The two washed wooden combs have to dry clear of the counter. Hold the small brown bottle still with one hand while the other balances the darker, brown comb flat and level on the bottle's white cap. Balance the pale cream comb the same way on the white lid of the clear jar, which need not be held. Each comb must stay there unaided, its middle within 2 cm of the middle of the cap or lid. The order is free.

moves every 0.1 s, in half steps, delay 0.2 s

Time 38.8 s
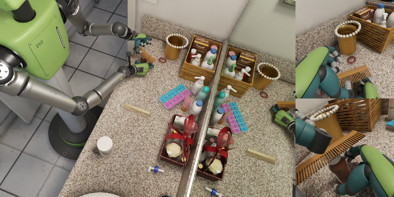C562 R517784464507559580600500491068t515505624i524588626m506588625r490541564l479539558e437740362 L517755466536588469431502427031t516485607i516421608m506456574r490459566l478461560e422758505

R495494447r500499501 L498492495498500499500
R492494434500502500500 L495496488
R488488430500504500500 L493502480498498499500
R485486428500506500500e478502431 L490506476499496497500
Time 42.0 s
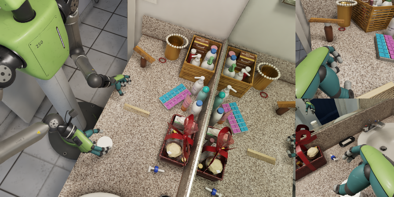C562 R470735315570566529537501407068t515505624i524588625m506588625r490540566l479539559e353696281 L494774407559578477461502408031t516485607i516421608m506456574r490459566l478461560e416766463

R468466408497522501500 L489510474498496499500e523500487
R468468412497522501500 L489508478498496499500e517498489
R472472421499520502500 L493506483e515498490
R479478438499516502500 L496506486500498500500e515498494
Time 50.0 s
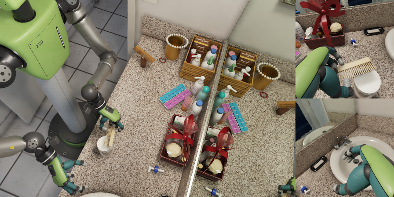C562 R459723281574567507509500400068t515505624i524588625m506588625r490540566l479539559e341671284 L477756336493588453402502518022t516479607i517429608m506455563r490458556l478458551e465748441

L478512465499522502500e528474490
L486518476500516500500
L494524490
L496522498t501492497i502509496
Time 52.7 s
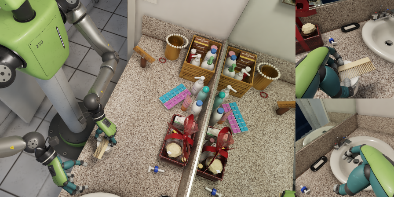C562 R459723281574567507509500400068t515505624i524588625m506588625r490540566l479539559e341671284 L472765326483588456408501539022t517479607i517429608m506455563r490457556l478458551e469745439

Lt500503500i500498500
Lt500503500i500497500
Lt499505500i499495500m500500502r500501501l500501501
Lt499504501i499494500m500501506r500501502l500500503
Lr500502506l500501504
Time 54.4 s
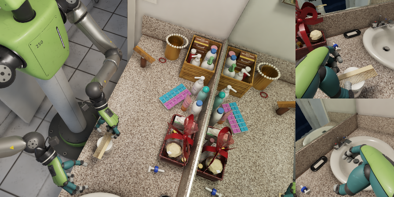C562 R459723281574567507509500400068t515505624i524588625m506588625r490540566l479539559e341671284 L477745337479583448408501539032t516485608i516421608m506456574r490460566l479461560e475742448

L517462539493500505500
L510476524495500504500
L505488512
L503496504
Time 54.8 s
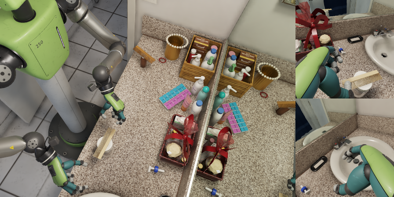C562 R459723281574567507509500400068t515505624i524588625m506588625r490540566l479539559e341671284 L480736346476579443408500539032t516485608i516421608m506456574r490460566l479461560e478742456

hold
hold
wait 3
L500500500498500499500
hold
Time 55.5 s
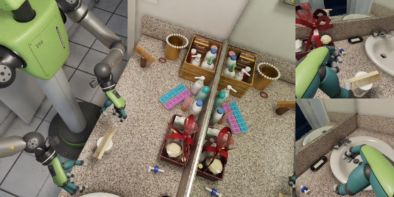C562 R459723281574567507509500400068t515505624i524588625m506588625r490540566l479539559e341671284 L480736346476579443408500539032t516485608i516421608m506456574r490460566l479461560e478742456

hold
hold
hold
hold
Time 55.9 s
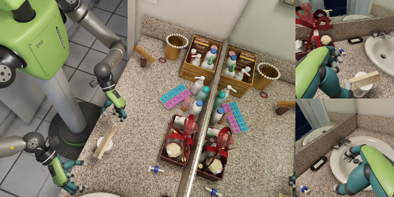C562 R459723281574567507509500400068t515505624i524588625m506588625r490540566l479539559e341671284 L480736346476579443408501539032t516485608i516421608m506456574r490460566l479461560e478742457

hold
hold
hold
hold
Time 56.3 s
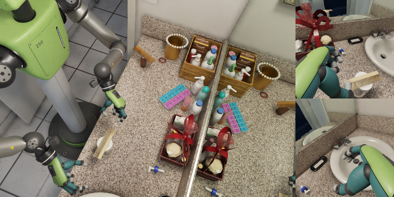C562 R459723281574567507509500400068t515505624i524588625m506588625r490540566l479539559e341671284 L480736346476579443408501539032t516485608i516421608m506456574r490460566l479461560e478742457

hold
hold
hold
hold
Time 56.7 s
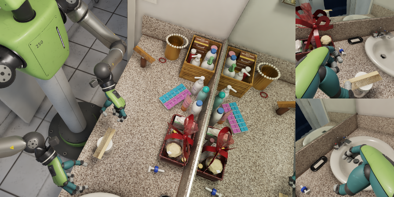C562 R459723281574567507509500400068t515505624i524588625m506588625r490540566l479539559e341671284 L480736346476579443408501539032t516485608i516421608m506456574r490460566l479461560e478742457

done
